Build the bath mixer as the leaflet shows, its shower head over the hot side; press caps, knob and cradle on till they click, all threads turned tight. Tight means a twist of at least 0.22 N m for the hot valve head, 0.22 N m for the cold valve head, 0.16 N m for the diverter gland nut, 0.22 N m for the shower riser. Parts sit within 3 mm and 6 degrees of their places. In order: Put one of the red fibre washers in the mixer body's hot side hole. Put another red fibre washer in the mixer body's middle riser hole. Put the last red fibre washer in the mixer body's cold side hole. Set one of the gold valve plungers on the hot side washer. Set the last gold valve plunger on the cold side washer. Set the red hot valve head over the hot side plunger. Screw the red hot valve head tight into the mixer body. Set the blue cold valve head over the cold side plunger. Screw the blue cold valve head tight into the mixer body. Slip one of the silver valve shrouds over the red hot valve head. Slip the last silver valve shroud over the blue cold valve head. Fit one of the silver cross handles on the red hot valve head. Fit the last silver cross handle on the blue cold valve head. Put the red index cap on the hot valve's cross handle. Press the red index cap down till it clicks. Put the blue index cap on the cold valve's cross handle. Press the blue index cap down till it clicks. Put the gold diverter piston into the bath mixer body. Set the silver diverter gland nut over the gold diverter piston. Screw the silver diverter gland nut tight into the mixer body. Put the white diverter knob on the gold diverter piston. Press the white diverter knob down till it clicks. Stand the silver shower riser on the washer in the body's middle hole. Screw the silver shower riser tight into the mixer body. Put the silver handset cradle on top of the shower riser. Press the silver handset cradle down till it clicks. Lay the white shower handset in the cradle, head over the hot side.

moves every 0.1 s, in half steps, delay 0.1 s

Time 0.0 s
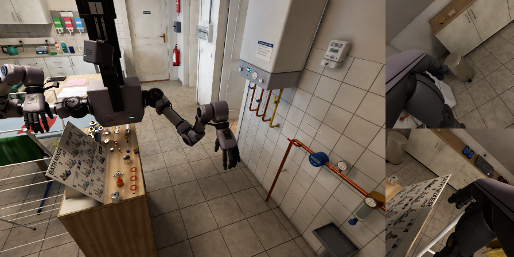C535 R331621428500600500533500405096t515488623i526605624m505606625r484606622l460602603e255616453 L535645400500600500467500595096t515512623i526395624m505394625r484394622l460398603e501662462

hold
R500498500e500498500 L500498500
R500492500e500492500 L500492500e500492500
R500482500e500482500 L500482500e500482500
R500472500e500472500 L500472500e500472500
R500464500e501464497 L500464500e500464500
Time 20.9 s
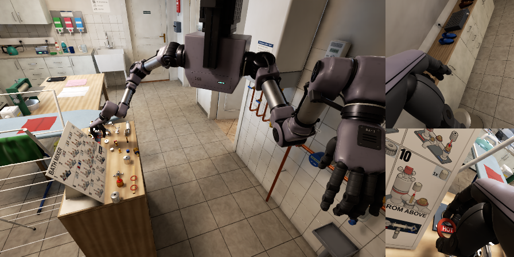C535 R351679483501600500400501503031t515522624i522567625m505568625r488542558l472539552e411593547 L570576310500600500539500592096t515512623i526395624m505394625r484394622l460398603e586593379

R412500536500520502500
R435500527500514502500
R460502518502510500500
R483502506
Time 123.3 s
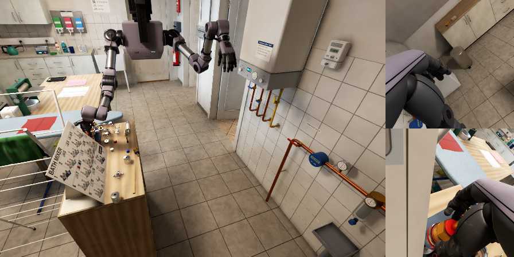C535 R330682491500600500425500566043t515517624i523575625m505576625r489540565l473538559e356619554 L544576520500600500476500597096t515512623i526395624m505394625r484394622l460398603e515593584

R501502498500456500500
R502502501500430500500
R503500499500412500500
R502500501500404500500
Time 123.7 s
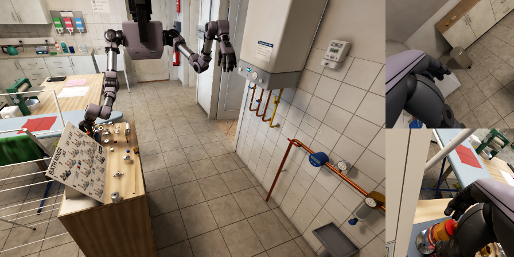C535 R330682490500600500406500535043t515517624i523575625m505576625r489540566l473538559e356625561 L544576520500600500476500597096t515512623i526395624m505394625r484394622l460398603e515593584

R502502501500404500500
R502500501498404499500
R502500501498404499500
R502500501498404499500
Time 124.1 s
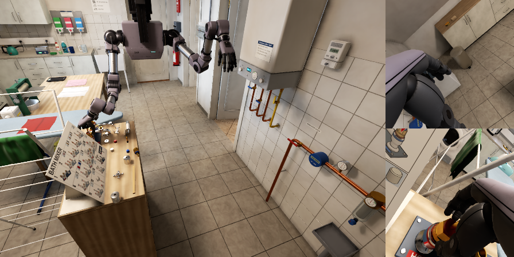C535 R331682491500600500409500459043t515517624i523575625m505576625r489540566l473538559e349638583 L544576520500600500476500597096t515512623i526395624m505394625r484394622l460398603e515593584

R502502501500400500500
R502500501500402500500
R502500501498402499500
R499500502499402497500
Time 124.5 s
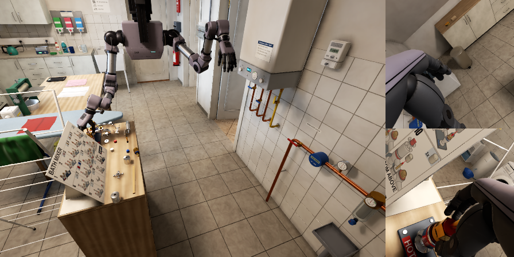C535 R331682491499600500450500413043t515517624i523575625m505576625r489540566l473538559e340640593 L544576520500600500476500597096t515512623i526395624m505394625r484394622l460398603e515593584

R499500502499402497500
R499498502499402497500
R499500502501402498500
R499500502501412498500
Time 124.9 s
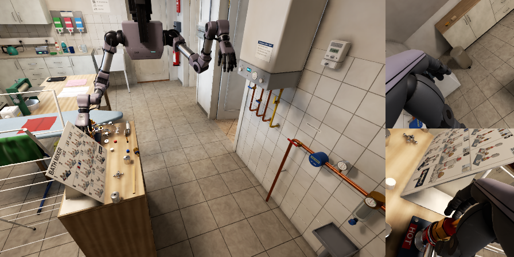C535 R331682491499600500519500402043t515517624i523575625m505576625r489540566l473538559e322636597 L544576520500600500476500597096t515512623i526395624m505394625r484394622l460398603e515593584

R500498500500424496500
R500498500500446496500
R498498499
R498500499501494498500
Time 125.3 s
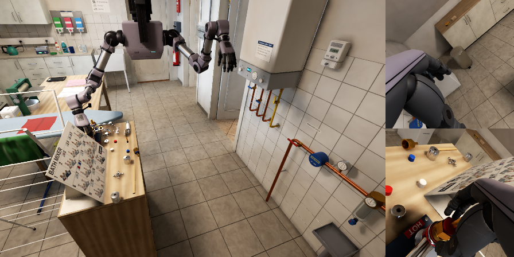C535 R331681491500600499563499422043t515517624i523575625m505576625r489540566l473538559e311629590 L544576520500600500476500597096t515512623i526395624m505394625r484394622l460398603e515593584

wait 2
R500500500
hold
Rt500504500i500497500m500497500
Rt500505500i500496500m500495500
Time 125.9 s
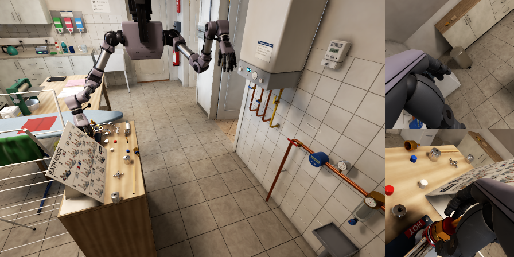C535 R331682492500600499563499422042t515518624i523575625m505576625r489540566l473538559e311629590 L544576520500600500476500597096t515512623i526395624m505394625r484394622l460398603e515593584

Rt500505500i500496500m500495500
Rt500505500i500496500m500495500
Rt500504500i500496500m500495500
Rt500504500i500496500m500495500
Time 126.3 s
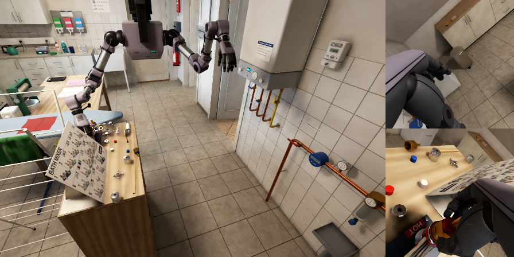C535 R331682492500600499563499422030t515524624i523570625m505569625r489540566l473538559e311629590 L544576520500600500476500597096t515512623i526395624m505394625r484394622l460398603e515593584

Rt500504500i500496500m500495500
Rt500504500i500496500m500500499
Rt501503499i500499500m500498499
Rt501509498i500497499m500495498r500500498l500500499
Rt502515496i500494498m500492498r500500497l500500497
Rt501517495i499492498m500491497
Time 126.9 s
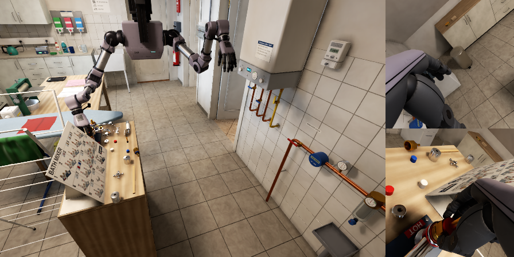C535 R331682492500600499563499422026t515526624i522568625m505567625r489540566l473538559e311629590 L544576520500600500476500597096t515512623i526395624m505394625r484394622l460398603e515593584

R500500500500514500500i499492498m500491497r500500497
R500500500500540500500r500500497l500500498
R501500498500564500500l500500498
R501500498500578500500t502516496r500500497l500500498
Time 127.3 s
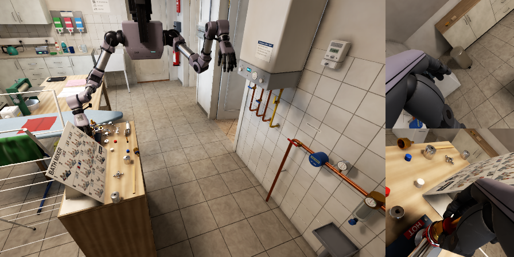C535 R331682492500600499553499415024t514527624i522567625m505567625r489540562l473538556e312630592 L544576520500600500476500597096t515512623i526395624m505394625r484394622l460398603e515593584

R501500498500584500500l500501498
R499500497500586500500
R500500496500586500500r500501498l500501498
R500500496501588503500
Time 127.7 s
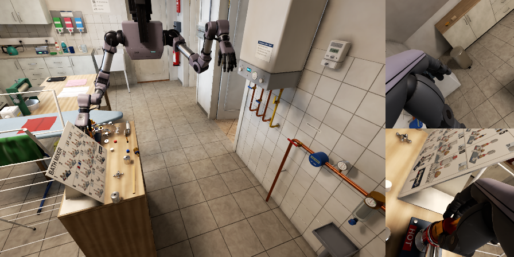C535 R331682491501600500489500401024t515527624i522567625m505566625r489540559l473538553e328638597 L544576520500600500476500597096t515512623i526395624m505394625r484394622l460398603e515593584

R499500497501586503500
R499500497502588501500r500501498l500501499
R497500496500588500500
R497500496501588503500
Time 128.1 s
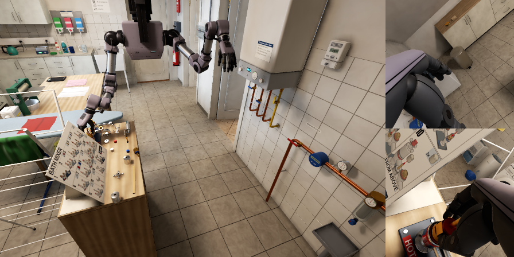C535 R331682491501600500439500421024t514527624i522566625m505566625r488541557l473539552e340640593 L544576520500600500476500597096t515512623i526395624m505394625r484394622l460398603e515593584

R497500496502586501500
R497500496502586501500
R497500496502588501500
R497500496502588501500
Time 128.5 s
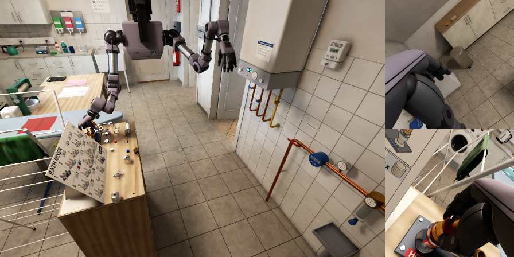C535 R331682491500600499402500480024t513526624i522566625m505566625r488542556l472540551e353635577 L544576520500600500476500597096t515512623i526395624m505394625r484394622l460398603e515593584

R497500498500588500500t504518495r500501500l500501499
R497500498500586500500
R497500498502582501500
R497500498503570499500
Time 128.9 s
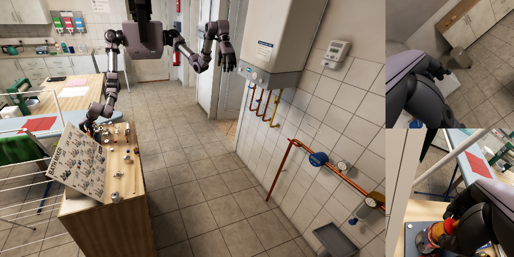C535 R330682491500600499409500541024t513526624i522566625m505566625r488543556l472541551e356625560 L544576520500600500476500597096t515512623i526395624m505394625r484394622l460398603e515593584

R497500498501550498500
R497500498501524498500t506518495
hold
hold
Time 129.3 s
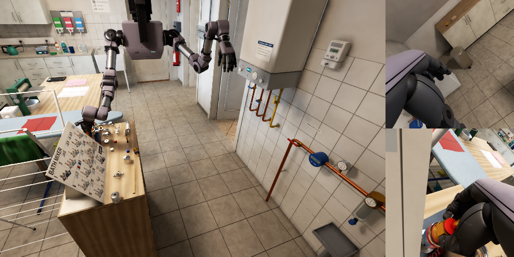C535 R330682491500600500424500565024t513527624i522566625m505566625r488543556l472541550e356619554 L544576520500600500476500597096t515512623i526395624m505394625r484394622l460398603e515593584

R497500498500500500500
hold
hold
Rt502509498i500497499m500496499
